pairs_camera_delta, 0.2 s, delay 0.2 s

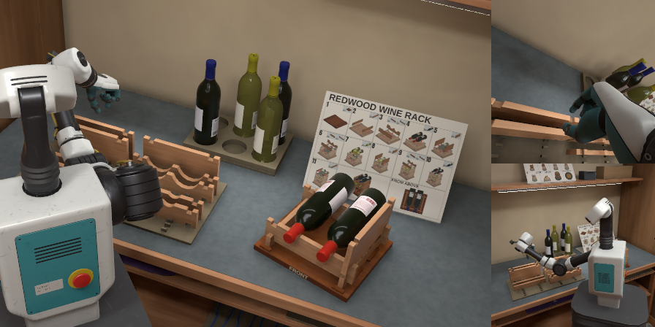R -414 -165 1899, -7 76 64, 61 -48 63, 11, tips 15 29 125, 15 65 126, 6 43 74, -10 40 66, -21 39 60. Base. Camera 1262, 10 -79 -61

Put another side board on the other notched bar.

position x=+0 y=+0 z=+0 rotation rx=+0.0 ry=-0.1 rz=+0.1 grip=+1 thumb thumb_x=+0 thumb_y=+0 thumb_z=+0 index index_x=+0 index_y=-1 index_z=+0 middle middle_x=+0 middle_y=+0 middle_z=+0 ring ring_x=+0 ring_y=+0 ring_z=+0 little little_x=+0 little_y=+0 little_z=-1 | base forward=-1 left=+1 turn_left=+1.0
